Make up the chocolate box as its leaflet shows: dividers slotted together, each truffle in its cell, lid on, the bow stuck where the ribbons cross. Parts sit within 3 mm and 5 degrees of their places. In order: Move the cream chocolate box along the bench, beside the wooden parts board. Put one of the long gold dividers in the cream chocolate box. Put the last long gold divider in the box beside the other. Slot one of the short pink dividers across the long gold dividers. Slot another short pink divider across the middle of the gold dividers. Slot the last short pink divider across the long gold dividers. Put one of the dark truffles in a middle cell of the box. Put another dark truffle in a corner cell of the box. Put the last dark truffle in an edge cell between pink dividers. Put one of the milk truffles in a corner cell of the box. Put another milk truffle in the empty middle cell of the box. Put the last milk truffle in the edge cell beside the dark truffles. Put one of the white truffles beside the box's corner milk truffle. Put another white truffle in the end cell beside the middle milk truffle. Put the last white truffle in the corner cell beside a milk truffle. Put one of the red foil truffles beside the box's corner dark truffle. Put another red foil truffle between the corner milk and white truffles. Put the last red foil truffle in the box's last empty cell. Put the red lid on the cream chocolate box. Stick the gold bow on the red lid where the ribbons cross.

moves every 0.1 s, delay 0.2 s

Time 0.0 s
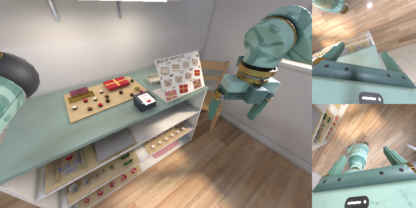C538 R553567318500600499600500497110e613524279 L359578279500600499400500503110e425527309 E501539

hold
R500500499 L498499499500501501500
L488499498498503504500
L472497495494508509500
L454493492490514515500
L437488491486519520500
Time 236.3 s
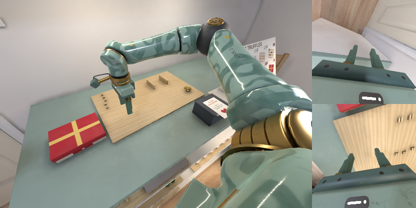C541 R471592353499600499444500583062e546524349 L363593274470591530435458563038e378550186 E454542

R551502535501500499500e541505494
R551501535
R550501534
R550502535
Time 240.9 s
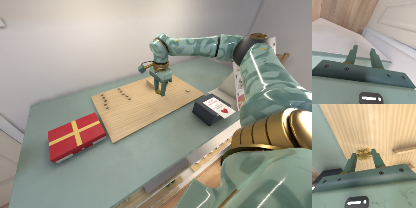C541 R498593374500600501444500583045e562529347 L363593274470591530435458563038e378550186 E454542

R448499467
R449499467
R449499467
R449499467
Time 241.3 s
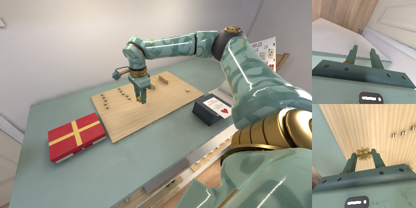C541 R475593360500600500444500583045e543527350 L363593274470591530435458563038e378550186 E454542

R448498467
R448499467500499500500e448498488
R448499467e448496483
R449499467e449500480
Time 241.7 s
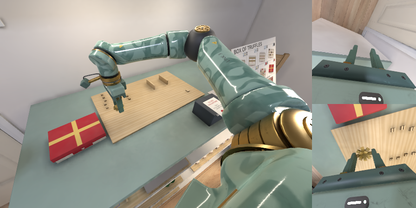C541 R452592346500600500444500583045e521527347 L363593274470591530435458563038e378550186 E454542

R450499468
R453500470
R460500474
R471503481
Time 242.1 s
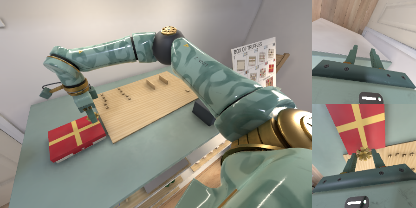C541 R430592333501600500443500582045e499527337 L363593274470591530435458563038e378550186 E454542

R483505490
R492506496
R497506498
R500505499
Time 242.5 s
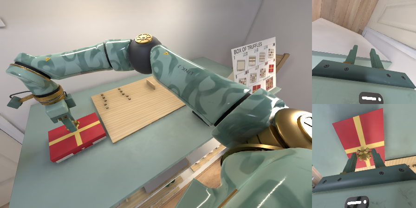C541 R419594326500600500443500582045e490529331 L363593274470591530435458563038e378550186 E454542

R501503500
R501502501
R500502500
hold
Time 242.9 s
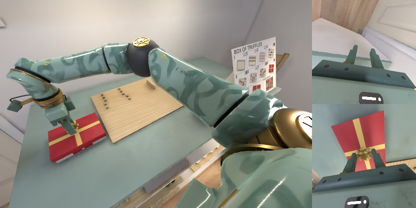C541 R418596326500600500443500582045e490530331 L363593274470591530435458563038e378550186 E454542

hold
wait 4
R502502500500499500500
R503504501
R503505501500499500500
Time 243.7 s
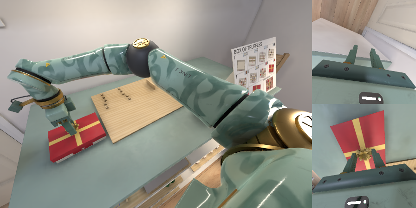C541 R418596326500600500443500582045e490531331 L363593274470591530435458563038e378550186 E454542

R502506500
R501506500
R500506500
R500505500
